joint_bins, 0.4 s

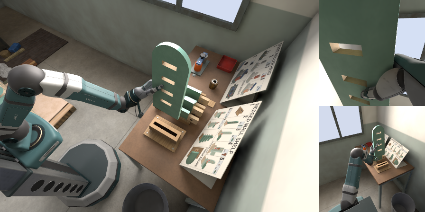R joints 42 38 107 -87 -125, 528 -474 382, 3 -69 73, 100 -3 -6, 12, tips 15 32 127, 22 58 127, 4 59 129. Torso joints 548. Base. Camera 188 -679 900, 41 27 -87, 53 -85 -2

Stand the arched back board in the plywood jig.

128 128 128 128 128 0 128 128 128 128 128 128 128 128 128 128 88 128 129
